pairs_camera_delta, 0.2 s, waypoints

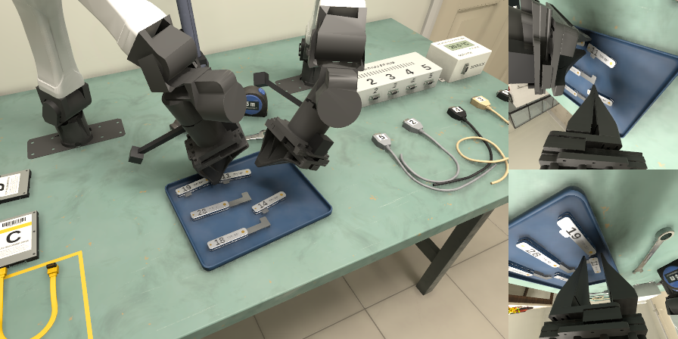R -80 11 682, 37 55 75, -29 -69 66, 26. L 10 -16 642, -51 77 39, 70 10 71, 0. Camera 1363, 1 -71 -71

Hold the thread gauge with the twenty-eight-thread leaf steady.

R: position x=+0 y=+0 z=-28 rotation rx=-0.4 ry=+0.9 rz=+0.4 | L: position x=-10 y=-4 z=-4 rotation rx=+0.0 ry=+2.1 rz=-3.0
